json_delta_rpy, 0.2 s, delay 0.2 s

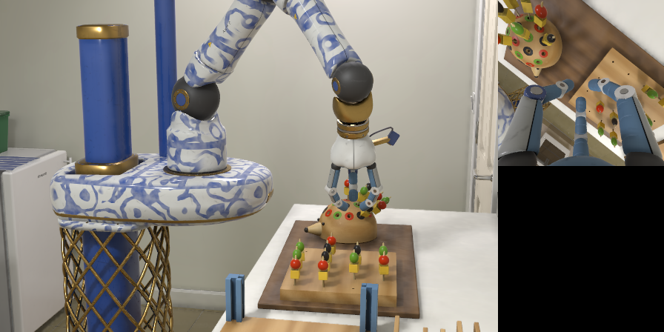R 443 -211 133, 0 28 -96, 11 -95 -28, 27, tips 0 -21 147, 19 11 147, -19 11 146. Base. Camera 558 -1656 503, -22 96 -20, 98 22 -1

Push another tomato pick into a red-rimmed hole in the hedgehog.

{"arm": {"position": {"x": -13.3, "y": -24.5, "z": -4.4}, "rotation": {"roll": -6.5, "pitch": -2.8, "yaw": 1.5}}}
